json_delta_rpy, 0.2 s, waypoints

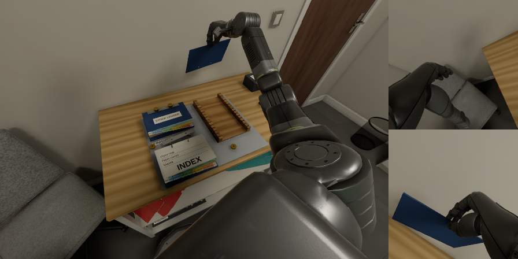R 619 -593 354, 45 -8 -89, 88 -13 46, 0, tips 14 41 124, 24 53 126, 5 54 125, -10 42 56, -22 42 51. L 525 172 441, 0 0 -100, -100 0 0, 96, tips 15 12 123, 21 -106 124, 4 -106 125, -13 -107 122, -28 -104 102. Base. Head -38 50. Camera 55 -49 662, 50 -39 -77, -62 -79 0

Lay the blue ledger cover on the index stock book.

{"right": {"position": {"x": -3.8, "y": 20.3, "z": 10.8}, "rotation": {"roll": -3.4, "pitch": -18.4, "yaw": 4.4}, "thumb": {"thumb_x": 2.5, "thumb_y": 20.2, "thumb_z": -8.0}, "index": {"index_x": -2.7, "index_y": -10.8, "index_z": -4.9}, "middle": {"middle_x": -0.2, "middle_y": -8.4, "middle_z": -4.3}, "ring": {"ring_x": 0.7, "ring_y": -0.6, "ring_z": 0.2}, "little": {"little_x": 0.4, "little_y": 0.0, "little_z": -0.1}}, "left": {"position": {"x": 0.2, "y": 0.1, "z": 0.0}, "rotation": {"roll": -0.1, "pitch": 0.0, "yaw": 0.0}}, "base": {"forward": 0.2, "left": 0.5, "turn_left": 0.0}}
